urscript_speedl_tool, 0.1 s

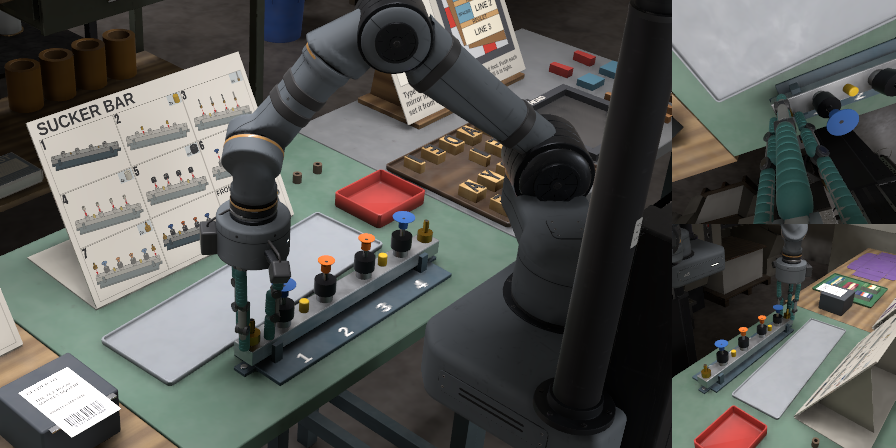R -71 982 1272, 0 100 0, 35 0 94, 34. Camera 1046, 3 53 85, 100 -5 0

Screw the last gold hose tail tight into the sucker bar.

speedl(in_tool([0.005, 0.002, 0.001, 0.01, 0.01, -2.09]), a=5)
rq_move(187)
